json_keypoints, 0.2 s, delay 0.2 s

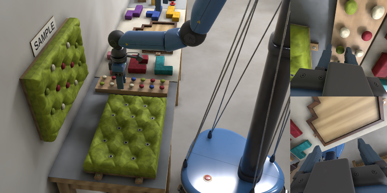R 506 -258 219, 0 0 -100, 0 -100 0, 94. L 511 234 44, 0 0 -100, 26 -97 0, 35. Base. Camera -65 1231 886, 33 -71 -63, -92 -40 -3
{"right": {"points": [505.8, -258.2, 338.9, 505.8, -201.3, 218.9, 505.8, -315.3, 219.0]}, "left": {"points": [511.3, 234.2, 164.5, 518.6, 207.5, 44.5, 504.3, 260.9, 44.5]}, "base": [0.0, 0.0, 0.000]}

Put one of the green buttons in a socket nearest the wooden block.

{"right": {"points": [505.9, -258.6, 338.8, 505.9, -201.6, 218.8, 505.9, -315.6, 218.8]}, "left": {"points": [511.6, 233.8, 163.0, 514.5, 224.1, 43.0, 509.3, 243.7, 43.0]}, "base": [0.0, -0.1, 0.000]}
